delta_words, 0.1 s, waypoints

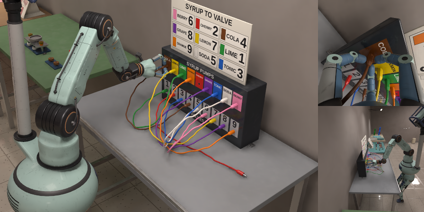R 27 894 1826, 78 21 59, 61 -49 -62, 19, tips 0 -21 132, 15 9 132, -12 7 131. Base. Camera 1101, 0 52 85, 100 0 0

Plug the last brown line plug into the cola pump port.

R left 16 up 28 near 12 tipleft 1 open 11t500498501i504503500m492504500 B500500500
